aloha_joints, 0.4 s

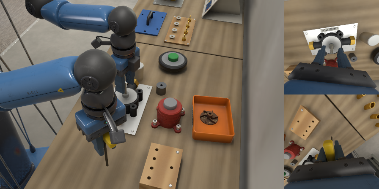R joints -12 10 103 0 -113 -137, 475 -128 159, 0 0 -100, -52 -86 0, 22. L joints -13 -3 107 0 -104 0, 408 141 101, 0 0 -100, 22 98 0, 40. Torso joints 831. Base. Camera 692 -474 711, -25 67 -70, 93 36 2
[-0.225, -0.050, 1.872, -0.003, -1.818, 0.008, 0.42, -0.217, 0.168, 1.799, 0.000, -1.966, -2.383, 0.23, 0.831, 0.000, 0.000, 0.000]

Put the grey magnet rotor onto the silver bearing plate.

[-0.167, -0.011, 1.916, 0.002, -1.902, -0.024, 0.42, -0.218, 0.170, 1.798, 0.000, -1.966, -2.382, 0.00, 0.831, 0.000, 0.000, 0.000]
